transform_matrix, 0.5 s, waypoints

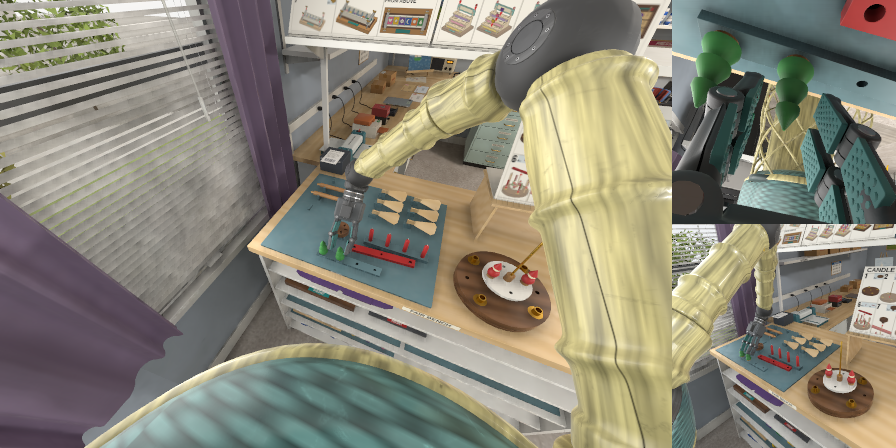R 562 194 78, -64 1 -77, -1 -100 0, 42. Camera 125 30 661, 64 26 -72, 38 -93 0
matrix: 0.767 -0.011 -0.641 0.562 -0.009 -1.000 0.006 0.194 -0.641 0.001 -0.767 0.078; gripper: 0.042

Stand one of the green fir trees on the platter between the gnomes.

matrix: 0.768 -0.011 -0.640 0.558 -0.008 -1.000 0.008 0.194 -0.640 -0.001 -0.768 0.059
